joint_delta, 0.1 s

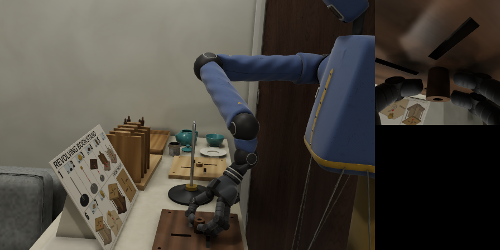R joints 91 -18 -110 101 -58 -43 74, 561 463 35, 51 43 -75, -64 77 1, 40, tips 0 -32 158, 15 31 160, -15 30 160. Torso joints 653. Base. Camera 460 1403 581, 14 -96 -24, -99 -16 4

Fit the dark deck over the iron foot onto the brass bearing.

R499501500500501498499495t500504500i500496500m500496500 B500500500
